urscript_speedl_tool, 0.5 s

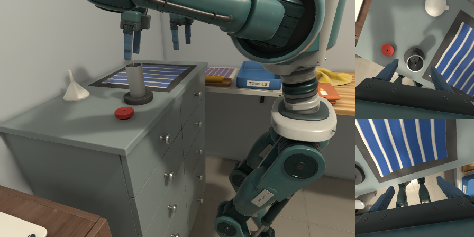R 9 163 955, 0 100 0, 42 0 91, 110. L -150 140 723, -22 98 1, 10 1 99, 82. Base. Camera 1251, -3 47 88, 100 6 0

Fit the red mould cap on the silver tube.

speedl(in_tool([0.000, 0.000, 0.000, 0.00, 0.00, 0.00]), a=5) # right
rq_move(0) # right
speedl(in_tool([0.006, -0.098, -0.015, -0.12, -0.01, 0.50]), a=5) # left
rq_move(64) # left
set_base([0.000, 0.000, 0.000])
